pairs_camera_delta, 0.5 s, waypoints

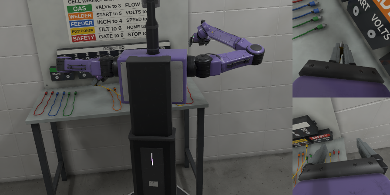R 334 -349 2010, -3 21 98, 100 -8 5, 94. L -358 -99 2147, -57 53 63, 51 -38 77, 14. Base. Camera 1628, -6 -91 -41

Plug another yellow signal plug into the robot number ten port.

R: position x=+0 y=+0 z=+0 | L: position x=+189 y=-102 z=-14 rotation rx=+1.2 ry=+19.5 rz=+8.9 grip=-14 | base forward=+0 left=+0 turn_left=+0.0
